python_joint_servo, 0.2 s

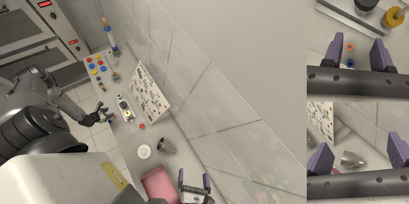R joints -46 -6 6 140 59 -49 115, 251 -155 394, 77 54 -35, 57 -82 0, 94. L joints 3 68 -95 97 -63 -54 -37, 152 445 152, 70 2 -72, 2 -100 0, 48. Torso joints 676. Base. Head 45 69. Camera 200 39 1009, 26 26 -93, 71 -71 0
right.servo_j([-0.800, -0.106, 0.110, 2.448, 1.028, -0.858, 2.004])
right.gripper.move(0.094)
left.servo_j([0.052, 1.191, -1.663, 1.693, -1.095, -0.944, -0.637])
left.gripper.move(0.048)
torso.move(0.676)
base.move(0.000, 0.000, 0.000)
head.move(0.784, 1.200)

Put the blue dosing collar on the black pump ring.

left.servo_j([0.000, 1.140, -1.638, 1.674, -0.990, -1.047, -0.601])
head.move(0.782, 1.200)
